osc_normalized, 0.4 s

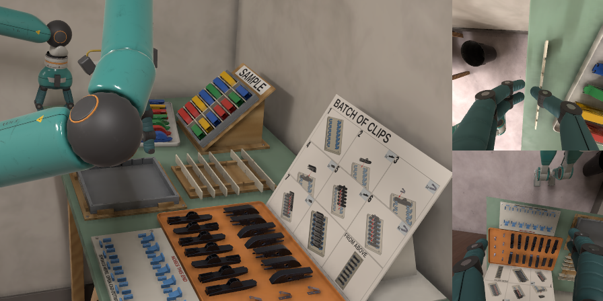R 382 -255 1113, 0 0 -100, 0 100 0, 126, tips 0 -75 146, 12 74 147, -12 74 147. L 492 504 849, -10 1 -99, 98 -19 -10, 8, tips 0 13 146, 12 -12 147, -12 -12 147. Base. Camera -60 -1244 1545, 50 77 -40, 85 -52 5

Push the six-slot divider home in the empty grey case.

[0.000, 0.000, 0.000, 0.000, 0.000, 0.000, -1.00, 0.000, 0.000, 0.000, 0.000, 0.000, 0.000, 0.000, 0.000, 0.000, 0.021, -0.016, -0.010, 0.000, 0.000, 0.000, 0.86, 0.000, 0.000, 0.000, 0.000, 0.000, 0.000, 0.000, 0.000, 0.000, 0.000, 0.000, 0.000]
